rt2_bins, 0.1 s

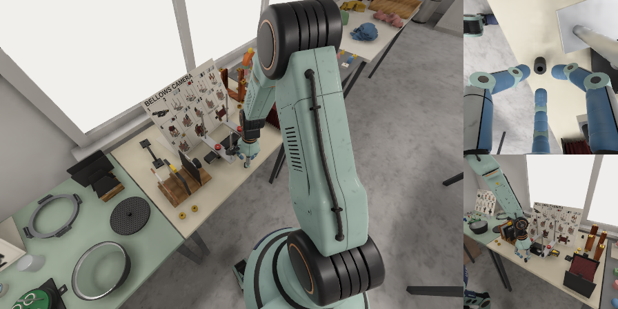R 411 -93 56, 0 0 -100, 88 -47 0, 32, tips 0 -24 147, 21 12 146, -21 12 147. Base. Camera 33 177 771, 50 -26 -83, -46 -89 0

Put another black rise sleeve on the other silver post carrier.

0 128 128 128 128 128 128 197 128 128 128 128 128 128 128 128 128 128 128 128
